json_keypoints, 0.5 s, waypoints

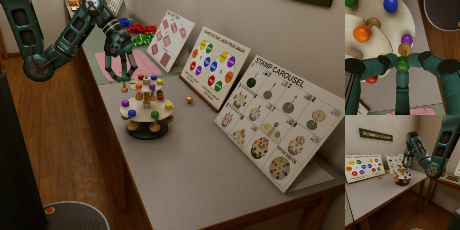R 373 36 1072, 8 5 -100, -86 51 -4, 15, tips 0 -16 152, 14 8 152, -14 8 152. Base. Camera 503 -903 1451, 4 87 -49, 100 -3 2
{"arm": {"points": [363.9, 30.1, 1191.6, 388.1, 26.9, 1072.8, 358.0, 45.1, 1071.4], "thumb": [0.0, -15.7, 151.6], "index": [13.6, 7.8, 151.8], "middle": [-14.1, 8.2, 151.9]}, "base": [0.0, 0.0, 0.000]}

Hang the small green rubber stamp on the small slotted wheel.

{"arm": {"points": [391.7, 30.7, 1188.1, 410.9, 31.8, 1069.2, 393.8, 42.1, 1068.2], "thumb": [0.0, -3.5, 145.2], "index": [-1.0, -2.2, 142.8], "middle": [0.5, -1.4, 143.2]}, "base": [0.1, 0.0, 0.000]}
